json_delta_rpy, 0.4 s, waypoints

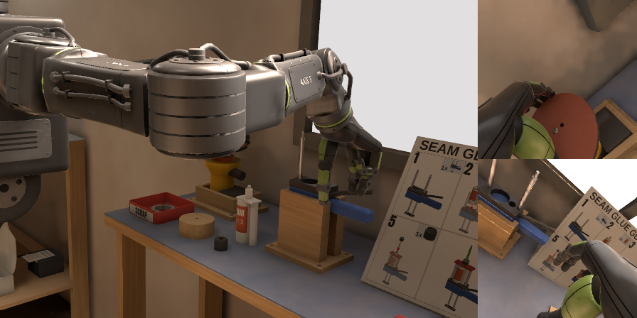R 458 -388 205, 1 0 -100, 99 12 1, 70, tips 15 4 125, 24 89 125, 6 90 126, -10 40 66, -22 39 60. L 599 145 164, 5 -3 -100, -100 4 -6, 96, tips 15 22 118, 21 -112 121, 4 -112 122, -13 -108 121, -28 -103 103. Base. Camera -193 -981 465, 58 78 -24, 81 -59 4

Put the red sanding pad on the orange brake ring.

{"right": {"position": {"x": 0.0, "y": 0.1, "z": 0.1}, "grip": 0.74, "thumb": {"thumb_x": 0.1, "thumb_y": 0.1, "thumb_z": 0.0}, "index": {"index_x": -0.1, "index_y": 0.5, "index_z": 0.0}, "middle": {"middle_x": 0.0, "middle_y": 0.6, "middle_z": 0.0}, "ring": {"ring_x": -0.1, "ring_y": 0.1, "ring_z": -0.7}, "little": {"little_x": 0.3, "little_y": -0.1, "little_z": 0.1}}, "left": {"position": {"x": 0.5, "y": 0.2, "z": -8.6}, "thumb": {"thumb_x": -1.3, "thumb_y": -6.3, "thumb_z": 1.5}, "index": {"index_x": -0.2, "index_y": 4.1, "index_z": 1.4}, "middle": {"middle_x": 0.1, "middle_y": 6.7, "middle_z": 1.3}, "ring": {"ring_x": 0.9, "ring_y": 3.8, "ring_z": 1.0}, "little": {"little_x": -0.3, "little_y": -1.6, "little_z": -0.2}}}
